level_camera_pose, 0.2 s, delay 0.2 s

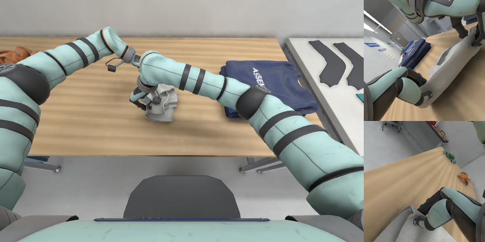R -146 447 293, 14 99 -1, -99 14 5, 7, tips 12 20 105, 18 39 104, 4 40 106. L -135 446 447, 16 99 -1, -98 16 9, 7, tips 13 -33 103, 19 -52 105, 3 -53 104. Base. Head 0 53. Camera 1312, 0 89 46, 100 0 0
R463612323514599499401514505007t500500500i500500500m500500500 L466612362516599499402516509007t500500500i500500500m500500500 B500500500 E500500

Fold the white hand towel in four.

R467600322505600499400505506000t502525492i497486493m500490495 L469600360505600500400505507001t501485494i498513495m501504498
